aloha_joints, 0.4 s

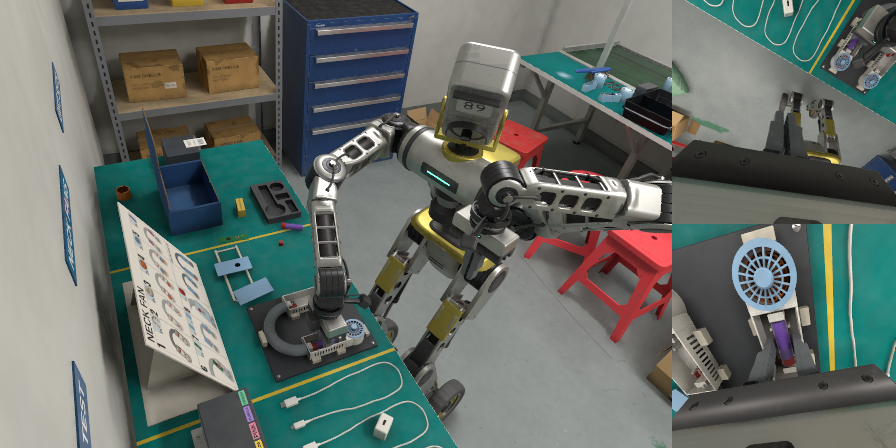R joints 91 -8 -111 53 -76 74 72, 506 60 27, 0 -1 -100, 24 97 -1, 25. L joints -11 131 39 112 136 -93 42, 328 259 331, 0 0 -100, 0 -100 0, 4. Torso joints 359. Base. Camera 980 554 983, -53 -55 -65, -76 64 8
[-0.197, 2.280, 0.685, 1.953, 2.366, -1.628, 0.730, 0.04, 1.591, -0.133, -1.945, 0.920, -1.322, 1.292, 1.260, 0.23, 0.359, 0.000, 0.000, 0.000]

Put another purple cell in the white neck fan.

[-0.197, 2.280, 0.685, 1.954, 2.366, -1.628, 0.730, 0.06, 1.599, -0.133, -1.940, 0.922, -1.317, 1.303, 1.260, 0.19, 0.360, 0.000, 0.000, 0.000]
